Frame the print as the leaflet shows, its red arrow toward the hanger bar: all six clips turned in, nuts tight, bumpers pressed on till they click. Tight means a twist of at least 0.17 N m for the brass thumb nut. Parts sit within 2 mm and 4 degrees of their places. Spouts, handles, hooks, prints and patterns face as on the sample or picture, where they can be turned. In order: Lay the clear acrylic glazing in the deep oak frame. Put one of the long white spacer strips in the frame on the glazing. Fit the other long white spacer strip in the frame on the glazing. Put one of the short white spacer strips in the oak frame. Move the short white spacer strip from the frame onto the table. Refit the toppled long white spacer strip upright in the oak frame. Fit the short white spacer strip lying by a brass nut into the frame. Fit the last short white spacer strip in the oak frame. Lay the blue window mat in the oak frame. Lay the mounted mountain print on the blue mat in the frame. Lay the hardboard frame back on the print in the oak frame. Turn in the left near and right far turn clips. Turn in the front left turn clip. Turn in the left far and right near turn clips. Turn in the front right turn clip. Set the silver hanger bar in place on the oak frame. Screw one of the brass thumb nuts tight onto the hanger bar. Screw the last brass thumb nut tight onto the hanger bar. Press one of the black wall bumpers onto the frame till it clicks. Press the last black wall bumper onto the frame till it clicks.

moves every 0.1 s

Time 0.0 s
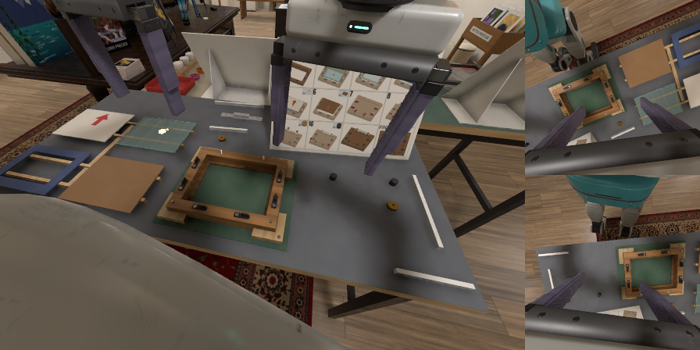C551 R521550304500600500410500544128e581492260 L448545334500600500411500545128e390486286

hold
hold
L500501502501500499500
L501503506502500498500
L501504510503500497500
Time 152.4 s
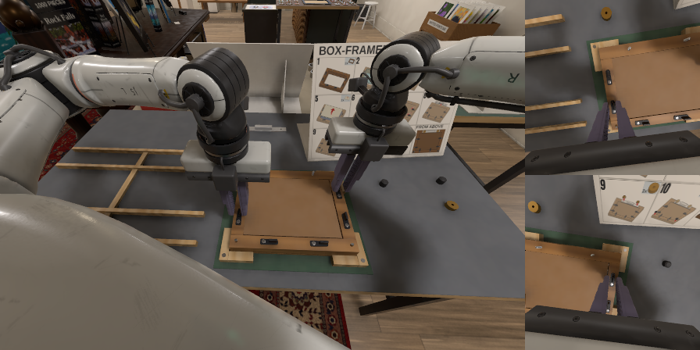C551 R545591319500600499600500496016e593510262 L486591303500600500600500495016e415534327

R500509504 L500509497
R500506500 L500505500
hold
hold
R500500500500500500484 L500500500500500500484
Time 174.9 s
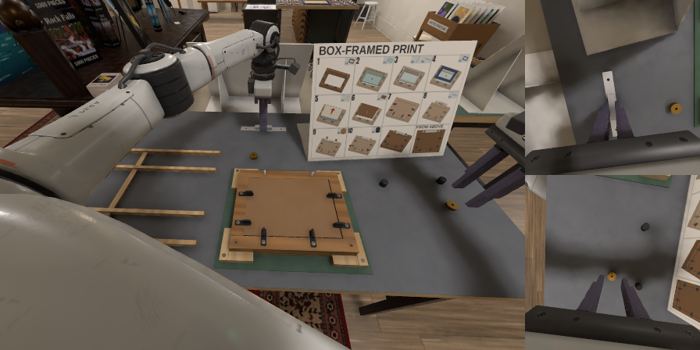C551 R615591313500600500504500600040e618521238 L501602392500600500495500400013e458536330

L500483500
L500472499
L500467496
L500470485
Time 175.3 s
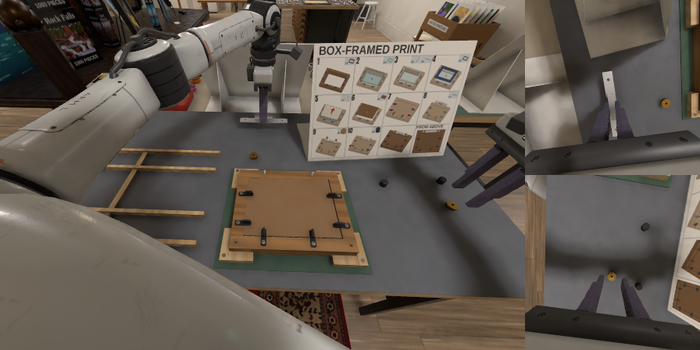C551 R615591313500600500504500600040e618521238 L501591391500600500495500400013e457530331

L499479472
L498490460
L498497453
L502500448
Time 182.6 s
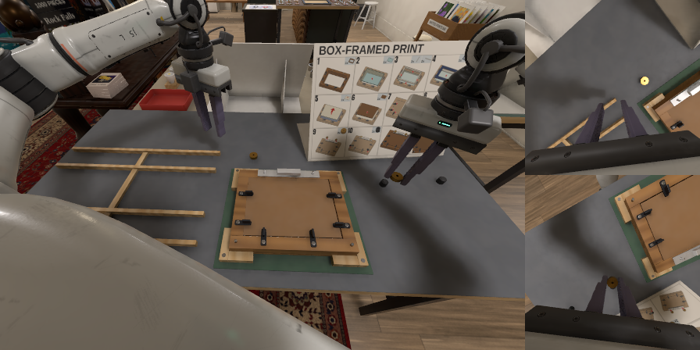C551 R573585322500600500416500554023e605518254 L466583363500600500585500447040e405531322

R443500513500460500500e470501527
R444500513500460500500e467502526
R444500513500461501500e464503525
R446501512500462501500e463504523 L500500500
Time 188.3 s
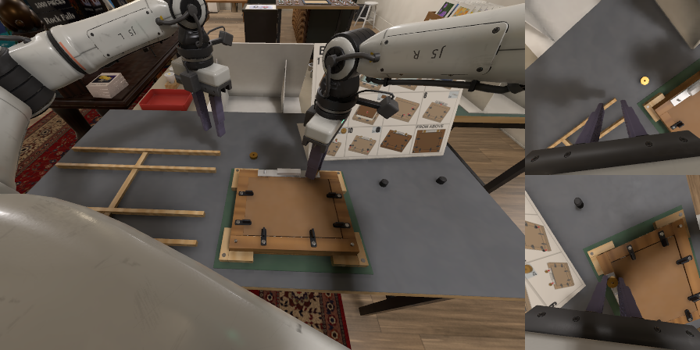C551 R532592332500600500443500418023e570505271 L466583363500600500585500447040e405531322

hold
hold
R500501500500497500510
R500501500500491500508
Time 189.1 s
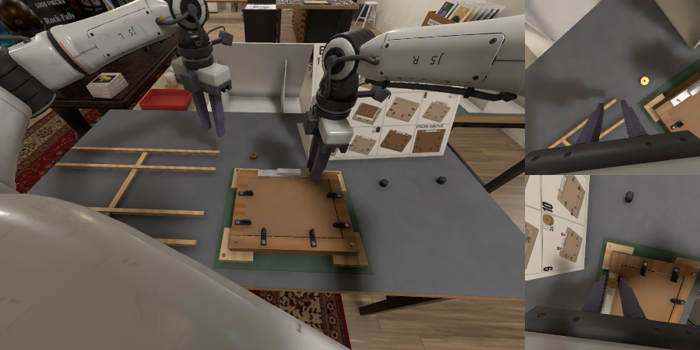C551 R532593332500600500513500401031e572508271 L466583363500600500585500447040e405531322

R500500500501443500500
R501500500500443499500
R500500500500444500500
R500500500500444500500
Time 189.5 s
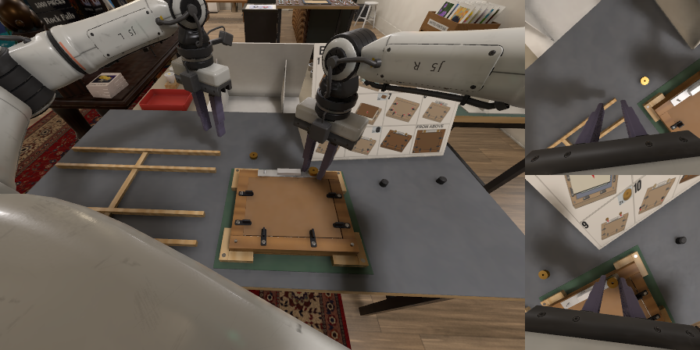C551 R532593332500600500584500446031e575512272 L466583363500600500585500447040e405531322

R500500500500443500500
R500500500500443500500
R500501500500443500500
R500500500500443500500e502503500
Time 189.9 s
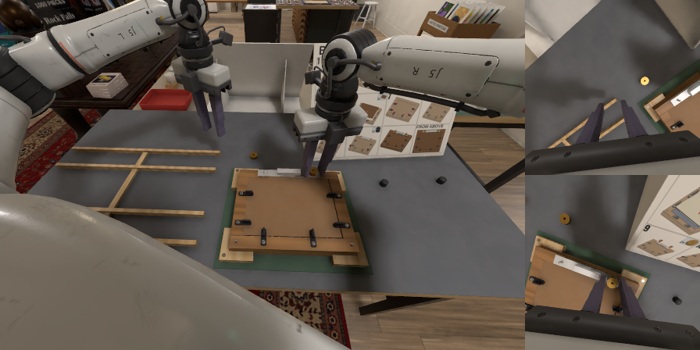C551 R532593332500600500595500530031e576516272 L466583363500600500585500447040e405531322

R500500500500444500500
R500500500500444500500
R500501500500443500500
R500500500500443500500
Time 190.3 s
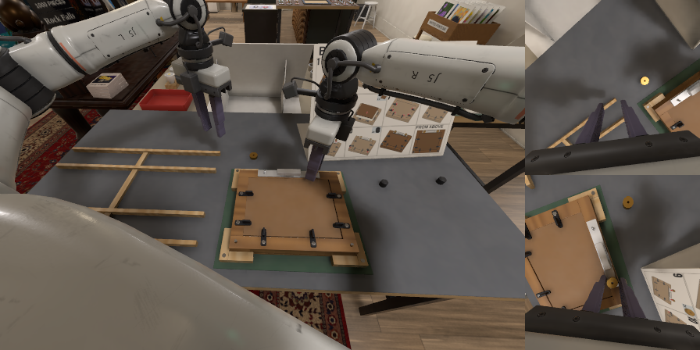C551 R532593332500600500539500592031e577518272 L466583363500600500585500447040e405531322

R500500500500443500500
R500500500500443500500
R500500500500443500500
R500500500500443500500
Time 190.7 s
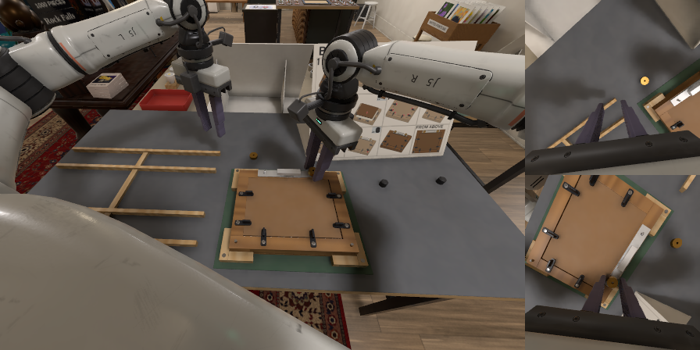C551 R532593332500600500455500589031e578521273 L466583363500600500585500447040e405531322

R500500500500444500500
R500500500500444500500
R500500500500443499500
R500500500500443499486
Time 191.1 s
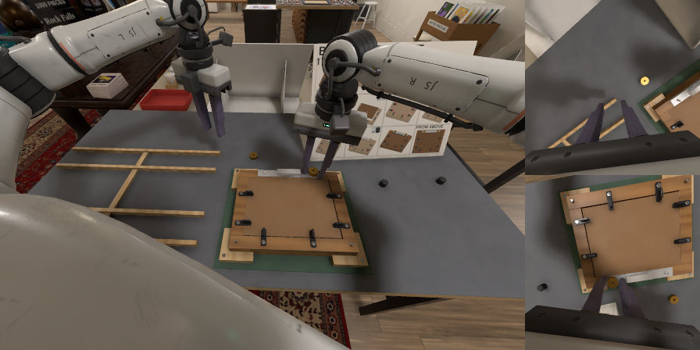C551 R532593332500600500403500523031e578523273 L466583363500600500585500447040e405531322

R500500500500443500500
R500500500500448500500e500500500
R500500500500471500500
R499500500500498500500
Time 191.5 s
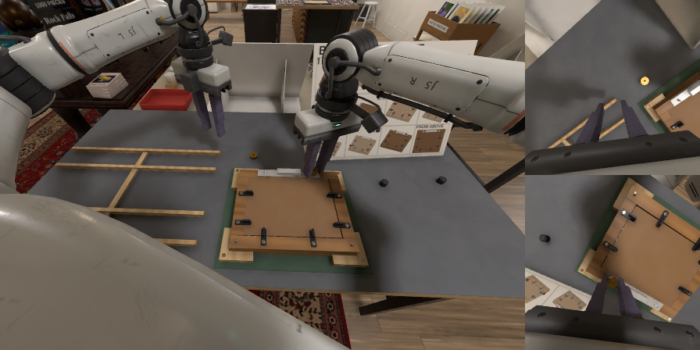C551 R532593332500600500406500467024e578523273 L466583363500600500585500447040e405531322

R500500500500526500500
R500500500500548500500
R500500500500557500492
R500500500500558500500
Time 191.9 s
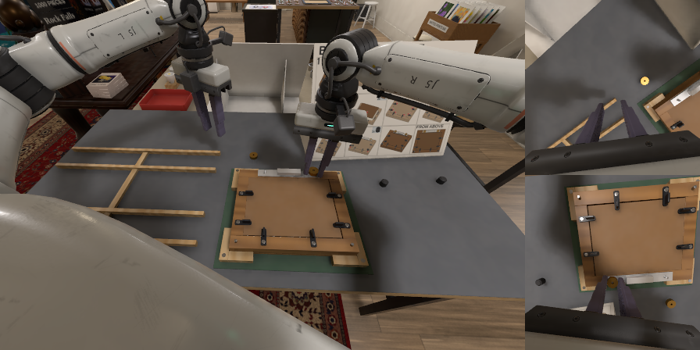C551 R532593332500600500407500536024e578522273 L466583363500600500585500447040e405531322

R500500500500558500500
R500500500500558500500
R500500500500558500500
R500500500500558500500e498491499
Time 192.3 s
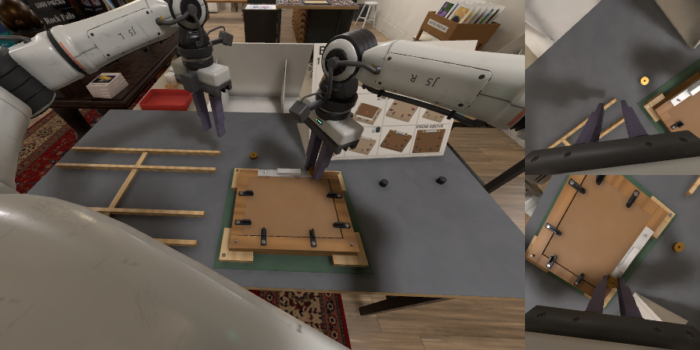C551 R532593332500600500469500595024e578521273 L466583363500600500585500447040e405531322

R500500500500558500500
R500500500500558500500
R500500500500558500500
R500500500500558500500
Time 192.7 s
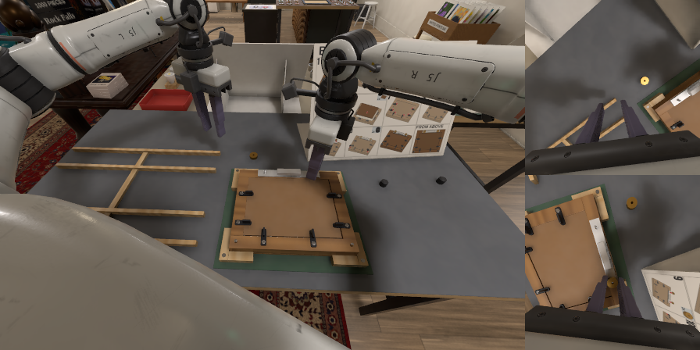C551 R532593332500600500554500584024e577518272 L466583363500600500585500447040e405531322

R500500500500558500500
R500500500500558500500
R500500500501558500500
R500500500501558500500
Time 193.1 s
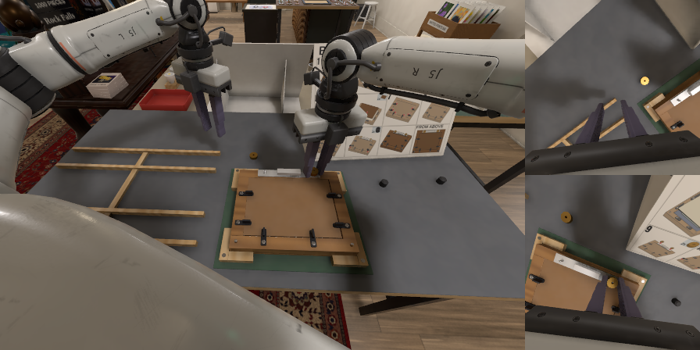C551 R532593332500600500599500511024e576515272 L466583363500600500585500447040e405531322

R500500500500558500500
R500500500500558500500e495490499
R500500500500558500500
R500500500500558500500
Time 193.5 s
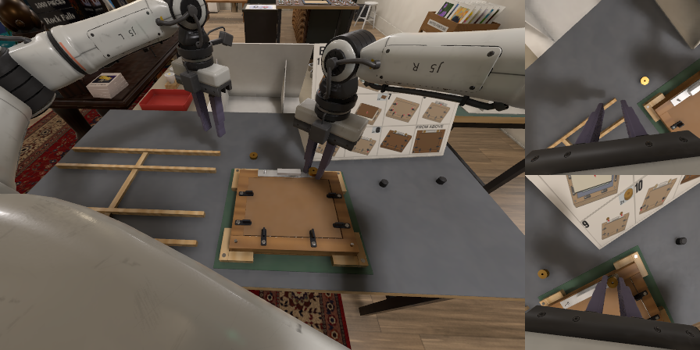C551 R532593332500600500571500430024e575512272 L466583363500600500585500447040e405531322

R500500500500558500500
R500500500500558500500
R500500500500558500500
R500500500500558500500
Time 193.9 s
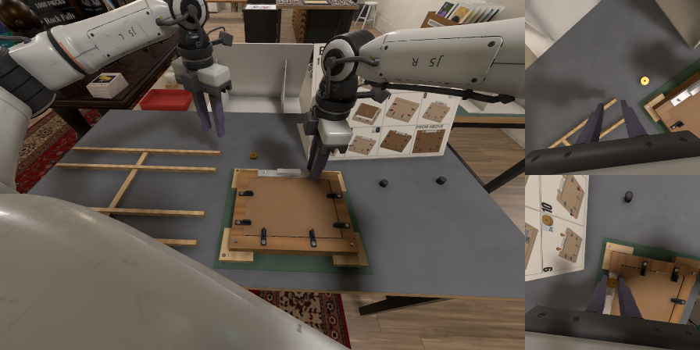C551 R532593332500600500490500400024e573508271 L466583363500600500585500447040e405531322

R500500500501558500500
R500500500501554500500
R500500500500533500500
R500500500500511500500
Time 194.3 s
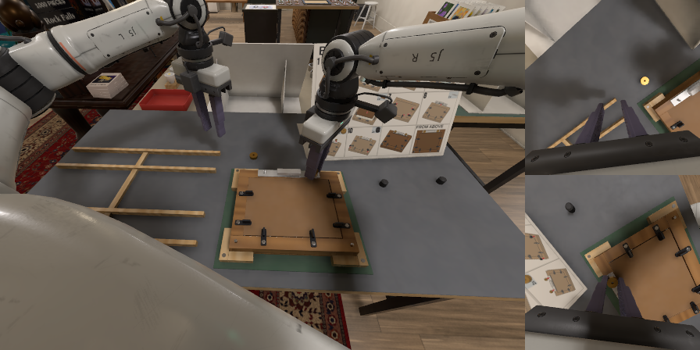C551 R532593332500600500434500425024e571505271 L466583363500600500585500447040e405531322

R500500500500502500500
hold
R500500500500499500510
R500500500500497500508
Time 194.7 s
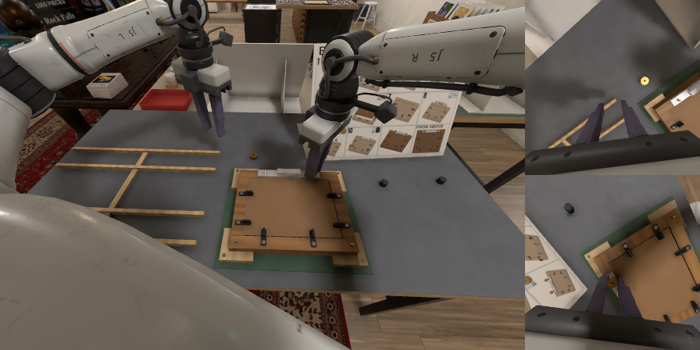C551 R532593332500600500434500425024e570505271 L466583363500600500585500447040e405531322

R500500500500491500500
R500500500500472500500
R500500500500452500500e504505501
R500500500500444500500
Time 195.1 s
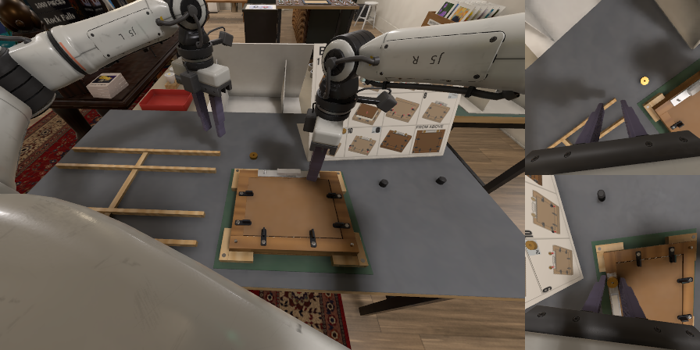C551 R532593332500600500480500402032e572507271 L466583363500600500585500447040e405531322

R500500500500442500500
R500500500500442500500
R501500500500442500500
R500501500500442500500
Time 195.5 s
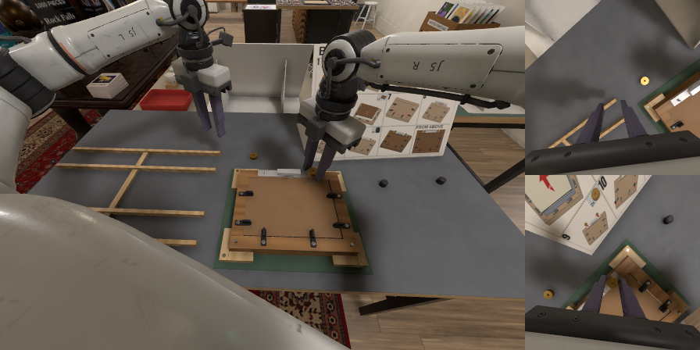C551 R532593332500600500564500423032e574511272 L466583363500600500585500447040e405531322

R500500500501442500500
R500500500501442500500
R500500500500442500500
R500500500500442500500
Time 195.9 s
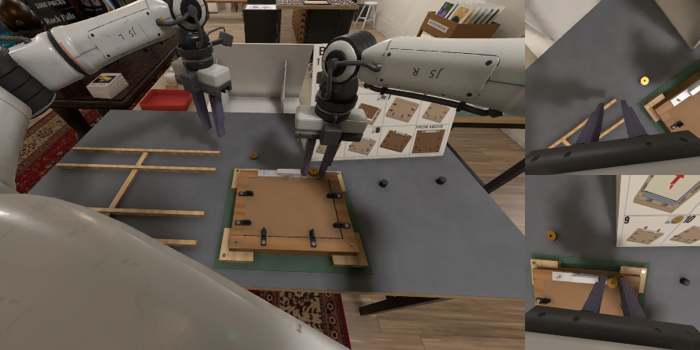C551 R532593332500600500600500501032e576515272 L466583363500600500585500447040e405531322

R500500500500442500500
R500501500500442499500
R500500501500442500500
R500500500500442500500e501502500
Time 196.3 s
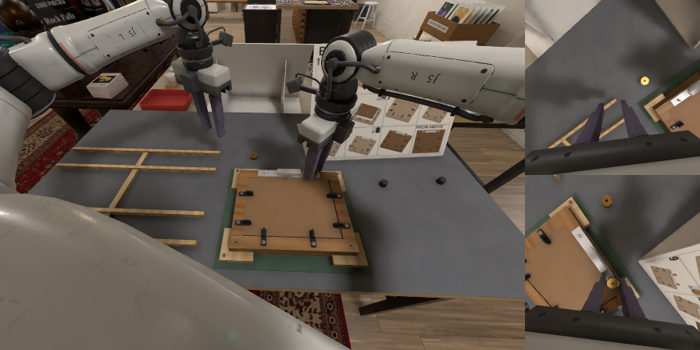C551 R532593332500600500562500578032e577518272 L466583363500600500585500447040e405531322

R500500500500442500500
R499499500500442500500
R500500500500442500500
R501501500500442500500
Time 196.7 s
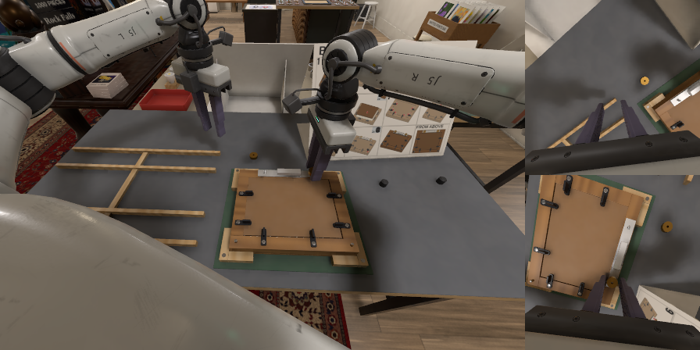C551 R532593332500600500479500598032e578520272 L466583363500600500585500447040e405531322

R500501499500442500500
R500500500500442499500
R500500500500442499500
R500500500500442500500
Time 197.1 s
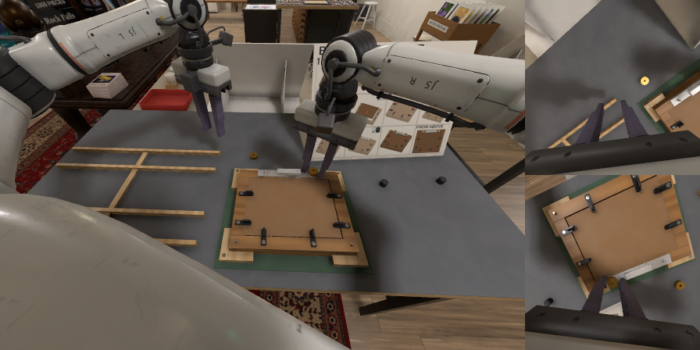C551 R532593332500600500411500545032e578522273 L466583363500600500585500447040e405531322

R500500500500442500486
R500500500500442500500
R500500500500447500500
R500500500500470500500
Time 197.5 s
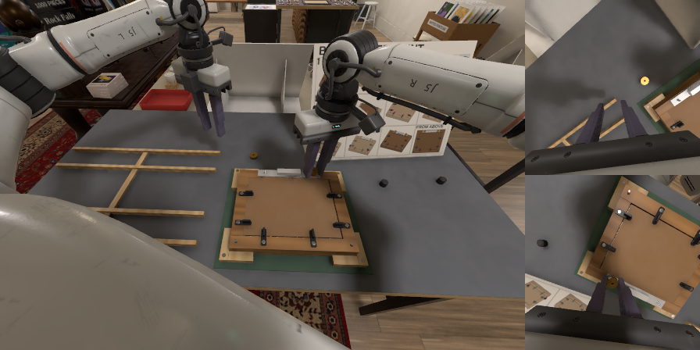C551 R532593332500600500406500467024e579524273 L466583363500600500585500447040e405531322

R500500500500498500500
R500500500500527500500
R500500500500548500492e498492500
R500500500500556500500
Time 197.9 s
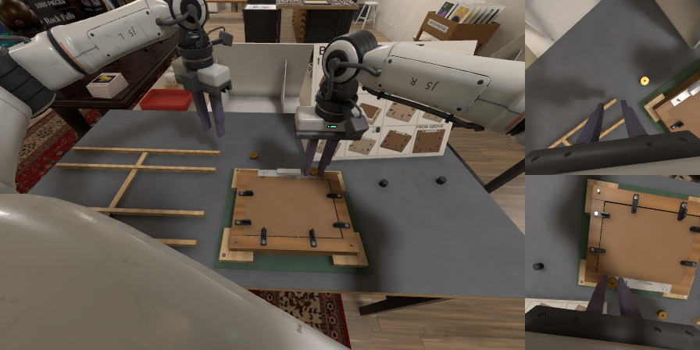C551 R532593332500600500401500515024e579523273 L466583363500600500585500447040e405531322

R500500500500558500500
R500500500500558500500
R500500500500558500500
R500500500500558500500
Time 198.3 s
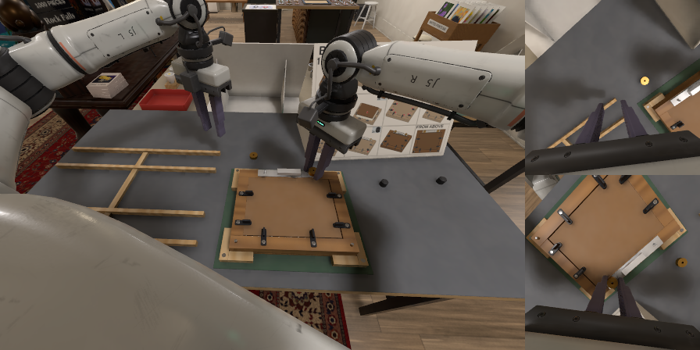C551 R532593332500600500449500586024e578521273 L466583363500600500585500447040e405531322

R500500500500558500500
R500500500500558500500
R500500500500558500500
R500500500500558501500
